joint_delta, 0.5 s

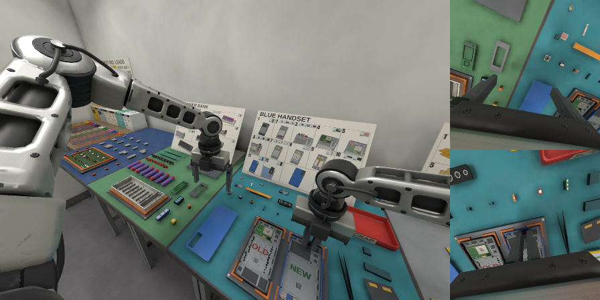R joints 98 17 -106 93 -83 76 -105, 433 -25 30, 0 0 -100, -1 -100 0, 9. L joints -45 137 30 101 120 -62 42, 449 289 85, 0 0 -100, 15 -99 0, 110. Torso joints 318. Base. Camera 119 46 420, 77 45 -46, 50 -87 0

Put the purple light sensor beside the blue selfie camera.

R500500500500500500500515 B500500500
